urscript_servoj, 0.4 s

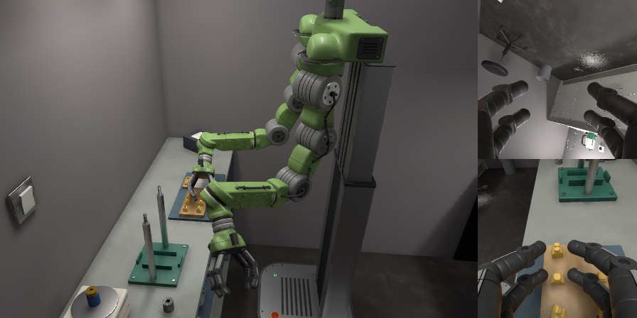R joints -8 9 5 74 85 -99 33, 482 68 857, 0 82 -58, 100 0 0, 23, tips 18 -20 147, 18 19 147, -18 19 147, -18 -20 147. L joints 40 -7 24 92 98 109 139, 285 611 956, -30 70 -65, -78 -57 -26, 66, tips 18 41 147, 18 -41 147, -18 -41 147, -18 41 147. Torso joints 783. Base. Camera 228 1288 1711, 7 -87 -48, -100 -9 1
servoj([-0.1473, 0.1585, 0.0814, 1.2990, 1.4831, -1.7206, 0.5814]) # right
rq_move(208) # right
set_thumb([0.018, -0.020, 0.147]) # right
set_index([0.018, 0.019, 0.147]) # right
set_middle([-0.018, 0.019, 0.147]) # right
set_ring([-0.018, -0.020, 0.147]) # right
servoj([0.7048, -0.1190, 0.4172, 1.6122, 1.7133, 1.9053, 2.4257]) # left
rq_move(122) # left
set_thumb([0.018, 0.041, 0.147]) # left
set_index([0.018, -0.041, 0.147]) # left
set_middle([-0.018, -0.041, 0.147]) # left
set_ring([-0.018, 0.041, 0.147]) # left
set_torso([0.783])
set_base([0.000, 0.000, 0.0000])

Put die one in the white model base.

servoj([-0.1480, 0.1808, 0.0532, 1.2467, 1.4676, -1.6723, 0.5137]) # right
rq_move(228) # right
set_thumb([0.018, -0.014, 0.147]) # right
set_index([0.018, 0.014, 0.147]) # right
set_middle([-0.018, 0.014, 0.147]) # right
set_ring([-0.018, -0.015, 0.147]) # right
rq_move(121) # left
set_base([0.000, 0.000, 0.0002])
